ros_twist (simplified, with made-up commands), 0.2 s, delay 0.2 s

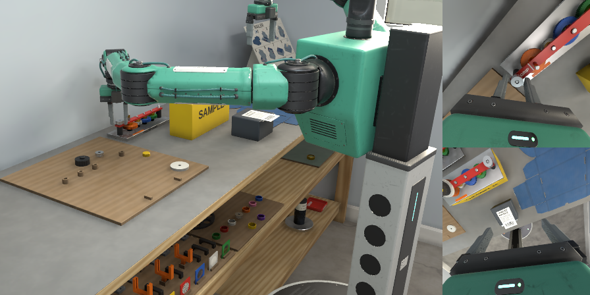R 488 -112 1185, 0 0 -100, 0 -100 0, 110. L 727 336 925, 0 -1 -100, -65 -76 0, 35. Base. Camera -630 1278 1496, 63 -68 -38, -72 -69 3

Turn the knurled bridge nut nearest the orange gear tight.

right_twist: {linear: {x: 0.000, y: 0.000, z: 0.000}, angular: {x: 0.00, y: 0.00, z: 0.00}}
right_gripper: {position: 0.110}
left_twist: {linear: {x: 0.000, y: 0.000, z: 0.001}, angular: {x: 0.01, y: 0.00, z: 1.23}}
left_gripper: {position: 0.035}
cmd_vel: {linear: {x: 0.000, y: 0.000}, angular: {z: 0.00}}
